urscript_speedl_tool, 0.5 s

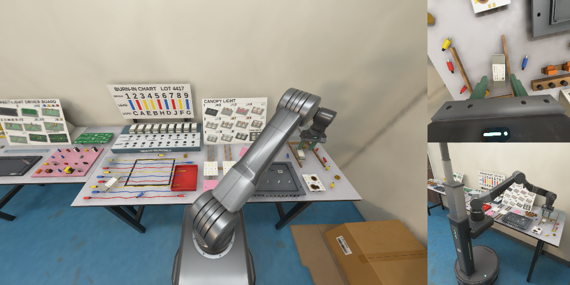R 548 632 584, 0 100 0, -99 0 11, 50. Base. Head 0 45. Camera 709, 0 71 71, 100 0 0

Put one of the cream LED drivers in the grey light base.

speedl(in_tool([-0.006, 0.001, 0.037, 0.00, -0.02, 0.07]), a=5)
rq_move(140)
set_base([0.000, 0.000, 0.000])
set_head([0.00, 0.00])
